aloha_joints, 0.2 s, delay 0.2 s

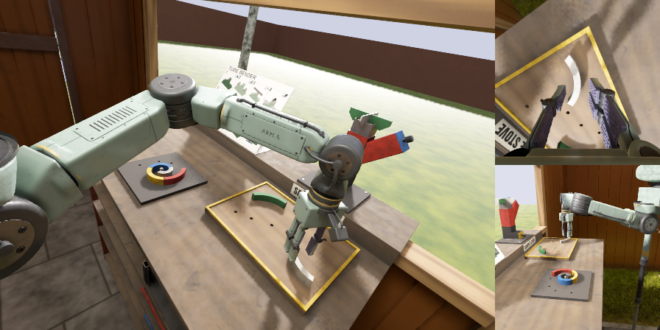R joints -6 107 90 96 -107 -88 -133, 604 -359 82, 0 1 -100, -68 74 1, 40. Torso joints 607. Base. Camera 191 -364 494, 79 34 -50, 48 -86 17
[-0.102, 1.870, 1.575, 1.683, -1.869, -1.541, -2.317, 0.33, 0.607, 0.000, 0.000, 0.000]

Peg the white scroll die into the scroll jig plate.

[-0.105, 1.859, 1.582, 1.690, -1.856, -1.527, -2.317, 0.33, 0.607, 0.000, 0.000, 0.000]
